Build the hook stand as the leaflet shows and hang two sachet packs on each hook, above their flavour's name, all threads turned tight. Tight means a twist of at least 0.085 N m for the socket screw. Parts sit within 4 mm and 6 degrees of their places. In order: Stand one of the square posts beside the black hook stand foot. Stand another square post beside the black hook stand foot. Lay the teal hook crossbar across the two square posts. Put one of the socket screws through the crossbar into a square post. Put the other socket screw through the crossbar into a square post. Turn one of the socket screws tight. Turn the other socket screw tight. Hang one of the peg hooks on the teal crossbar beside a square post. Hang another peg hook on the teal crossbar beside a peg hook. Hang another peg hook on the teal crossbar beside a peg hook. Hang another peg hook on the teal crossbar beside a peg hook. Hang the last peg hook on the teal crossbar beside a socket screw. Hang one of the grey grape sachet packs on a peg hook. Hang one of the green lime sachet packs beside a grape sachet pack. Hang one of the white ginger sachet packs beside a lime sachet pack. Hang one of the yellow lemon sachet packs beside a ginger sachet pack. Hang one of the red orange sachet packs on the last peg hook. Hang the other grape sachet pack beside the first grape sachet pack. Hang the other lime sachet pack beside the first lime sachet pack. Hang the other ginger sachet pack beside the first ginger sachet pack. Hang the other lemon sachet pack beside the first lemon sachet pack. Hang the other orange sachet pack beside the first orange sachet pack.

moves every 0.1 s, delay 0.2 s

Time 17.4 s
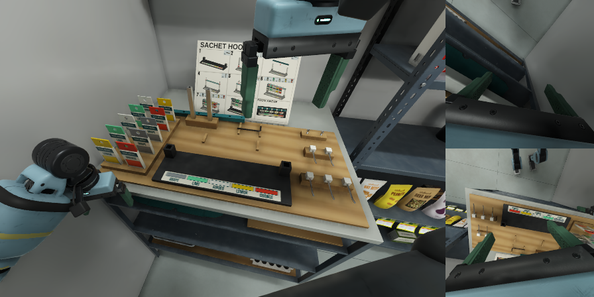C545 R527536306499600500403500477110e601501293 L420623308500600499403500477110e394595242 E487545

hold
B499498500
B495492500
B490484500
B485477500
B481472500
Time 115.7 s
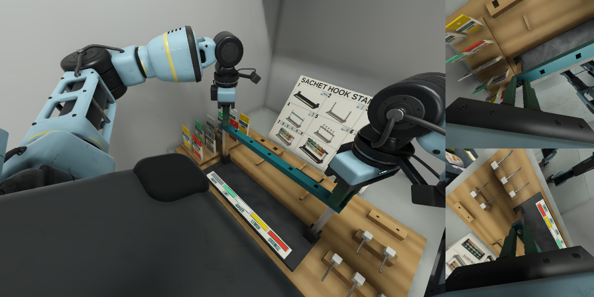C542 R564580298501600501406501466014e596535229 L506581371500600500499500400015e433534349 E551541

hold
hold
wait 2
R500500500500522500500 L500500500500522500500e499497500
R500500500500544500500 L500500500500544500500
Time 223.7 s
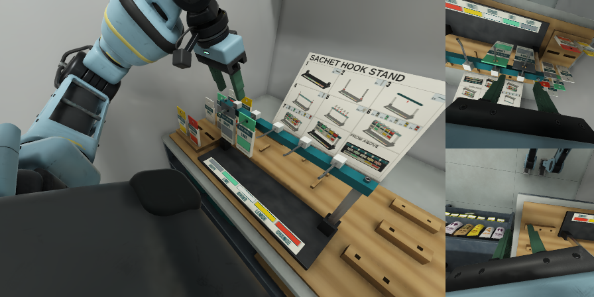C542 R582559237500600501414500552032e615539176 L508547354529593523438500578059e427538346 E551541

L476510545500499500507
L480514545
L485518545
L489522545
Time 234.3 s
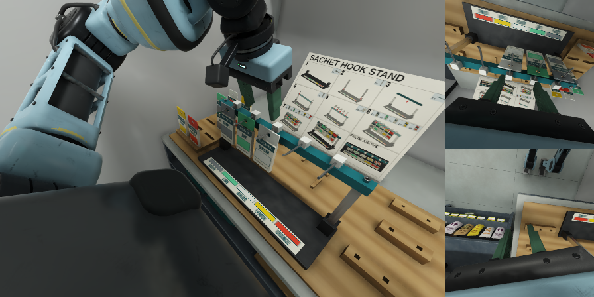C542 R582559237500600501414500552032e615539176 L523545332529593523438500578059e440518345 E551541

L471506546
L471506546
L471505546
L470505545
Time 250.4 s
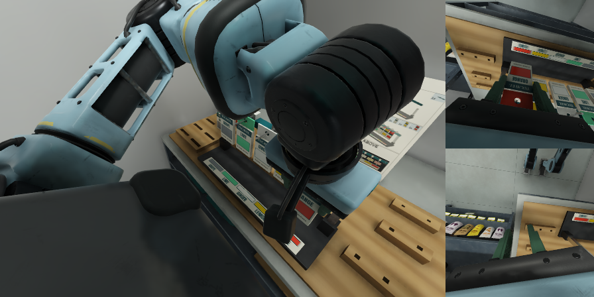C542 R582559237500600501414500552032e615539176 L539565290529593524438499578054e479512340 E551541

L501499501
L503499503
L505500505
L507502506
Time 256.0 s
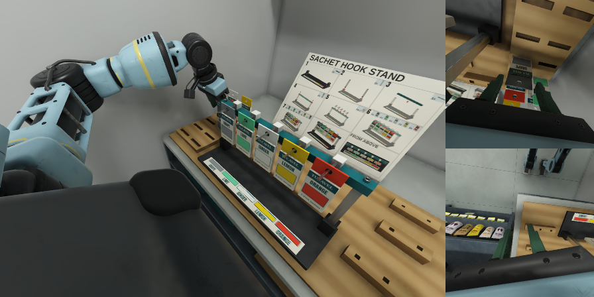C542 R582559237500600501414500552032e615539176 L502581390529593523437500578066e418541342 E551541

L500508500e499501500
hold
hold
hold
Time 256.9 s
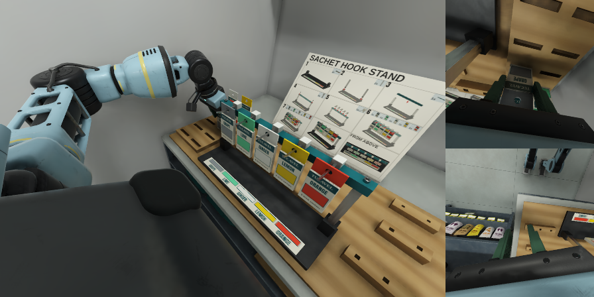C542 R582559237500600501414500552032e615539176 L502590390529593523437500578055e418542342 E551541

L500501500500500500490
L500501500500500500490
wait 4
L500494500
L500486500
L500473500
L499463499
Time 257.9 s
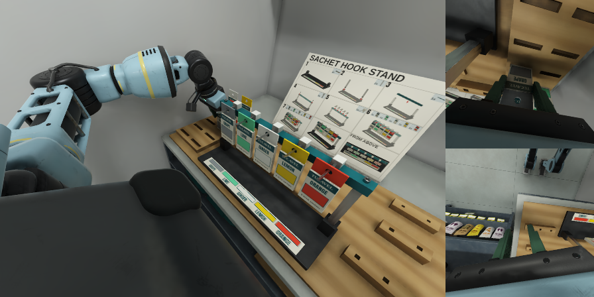C542 R582559237500600501414500552032e615539176 L502589390529593523437500578054e417542342 E551541

L494457495
L487459490
L476470481
L467483473
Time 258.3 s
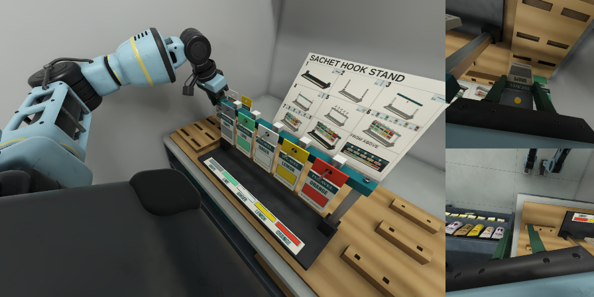C542 R582559237500600501414500552032e615539176 L501575389529593523437500578054e418540342 E551541

L461494470
L461499468
Re500500499 L469500464e471515478
L481501460
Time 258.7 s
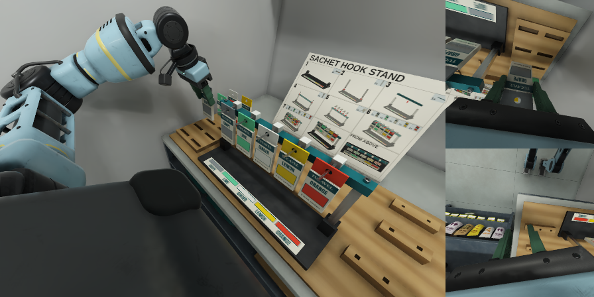C542 R582559237500600501414500552032e615539176 L488566379529593524437500578054e406542336 E551541

L502501459
L521501459
L532501460
L533501462
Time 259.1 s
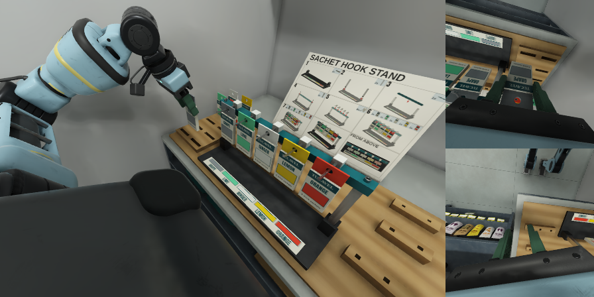C542 R582558237500600501414500552032e616538176 L480565363530592524437500578054e397546328 E551541

L529500468
L524500476500502500500
L514500487
L505500496
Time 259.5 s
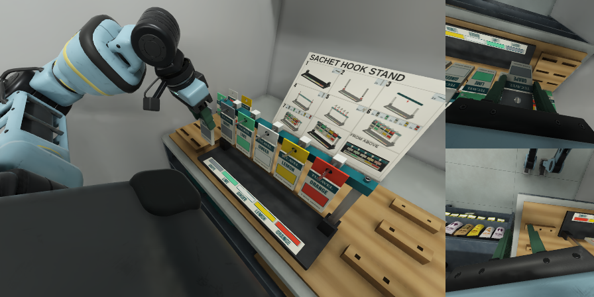C542 R582558237500600501414500552032e615538176 L493565347529593524437500578054e405541335 E551541

hold
hold
L502500502
L503500503500500499500
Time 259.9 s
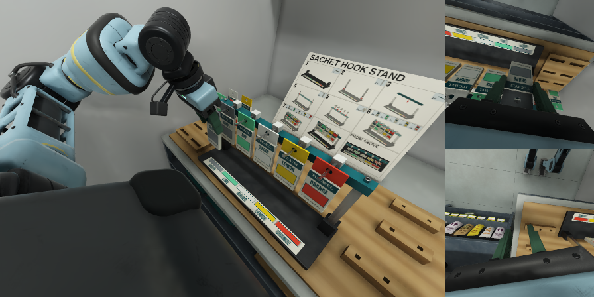C542 R582558237500600501414500552032e615538176 L497565343529593523439500579054e409540337 E551541

L505500504
L507501505
L509502506
L509502507
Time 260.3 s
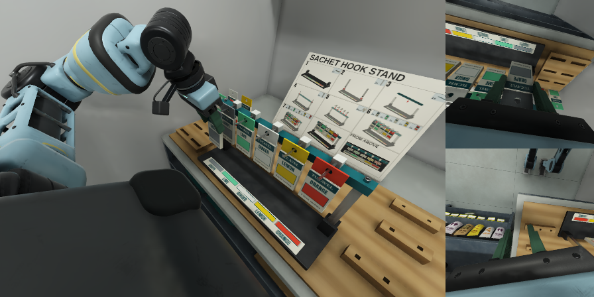C542 R582558237500600501414500552032e615538176 L498565344530592523439500579054e409540337 E551541

L510502508
L509503507
L506503505
L503502502e502497500
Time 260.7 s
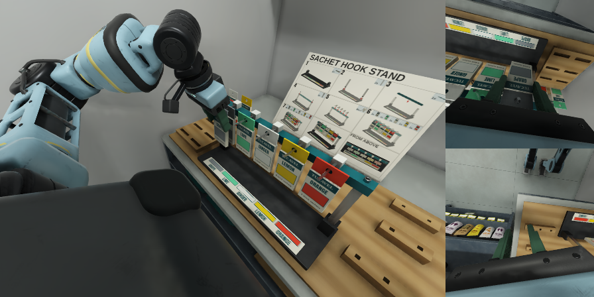C542 R582558237500600501414500552032e615538176 L502566347530593523439500579054e413539339 E551541

Le501497499
L501500500
hold
hold
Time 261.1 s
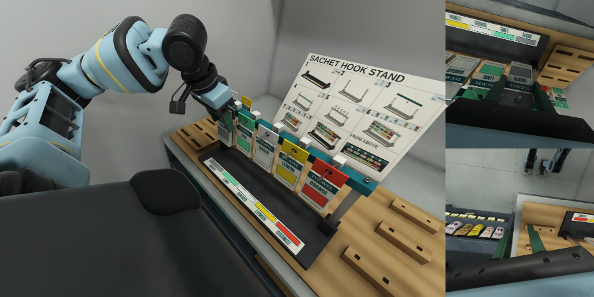C542 R582559237500600501414500552032e615539176 L504567349530592523439500579054e414539340 E551541

L500500500499500500510
L500500500500500500505
L500498500
L499488500
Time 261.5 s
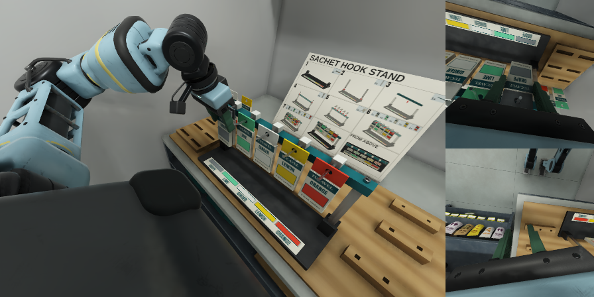C542 R582559237500600501414500552032e615539176 L504567349530593523439501579062e414538340 E551541

L500475500
L500462500
L499456502
L494464515
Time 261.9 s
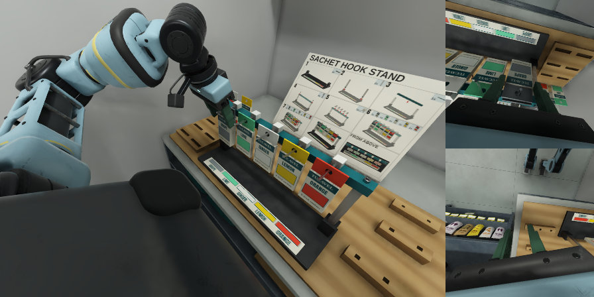C542 R582559237500600501414500552032e615539176 L504562349530592523439500579059e415537341 E551541

L489478530e500494498
L485494542
L483505548500499500507
L485512551
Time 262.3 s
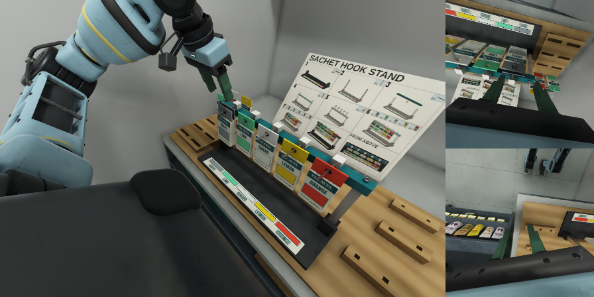C542 R582559237500600501414500552032e615539176 L502547355530593523439500579059e418533342 E551541

L489515551
L495518551
L502520551
L508521550
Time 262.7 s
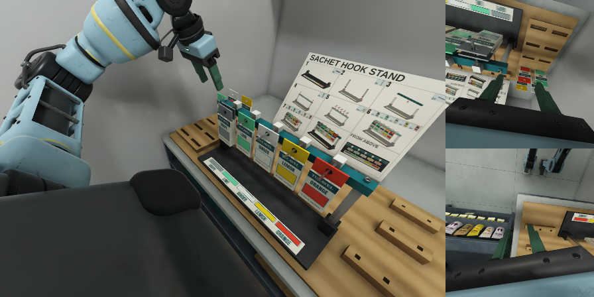C542 R582559237500600501414500552032e615538176 L495551376530593522438501579066e415536341 E551541

L511522550501499501500e523495509
L512522549
L512524547
L510533537
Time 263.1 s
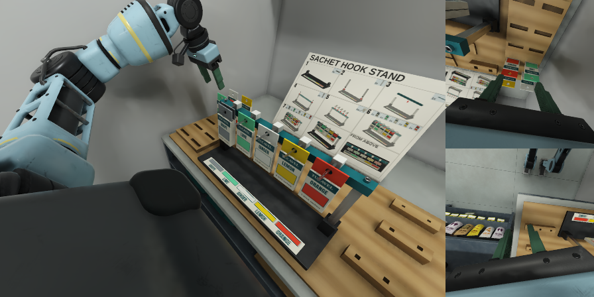C542 R582559237500600501414500552032e615538176 L497560398529593523438501578066e423535344 E551541

L507538526
L504526514
hold
hold
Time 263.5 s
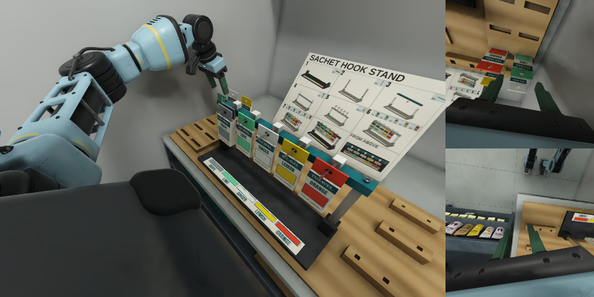C542 R582559237500600501414500552032e615538176 L501573414529593523437500578066e433537347 E551541

hold
L501515500
L501530500
L500534500
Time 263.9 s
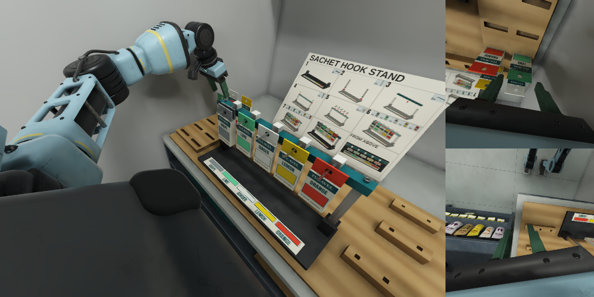C542 R582559237500600501414500552032e615539176 L501575416529593524437499578066e433537348 E551541

L500528500e496506499
L500517499e498501500
L500507499
hold
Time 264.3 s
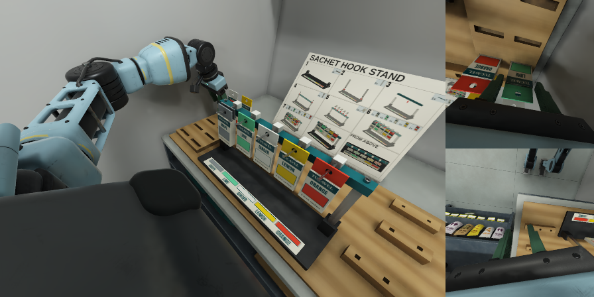C542 R582559237500600501414500552032e615538176 L501588415529593524437499578066e432541347 E551541

hold
L500500500499500500460
L500500500499500500460
L501500500500500500460
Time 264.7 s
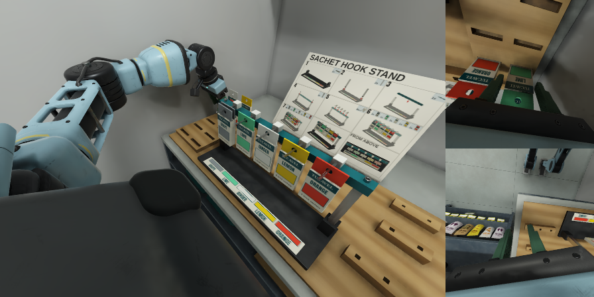C542 R582558237500600501414500552032e615538176 L501589415529593524437499578066e431540347 E551541

L500500500501500500490
L500500500500500500490
L500500500500500500490
hold
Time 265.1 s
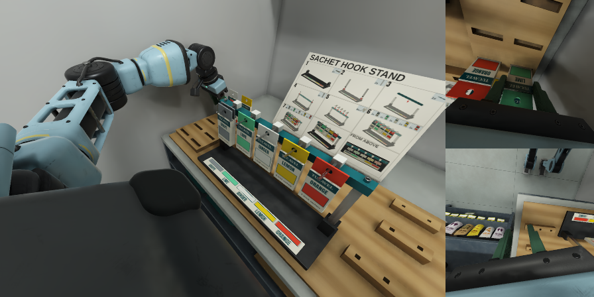C542 R582558237500600501414500552032e615538176 L501589415529593524437500578054e432540347 E551541

hold
hold
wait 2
L500494500
L500485500
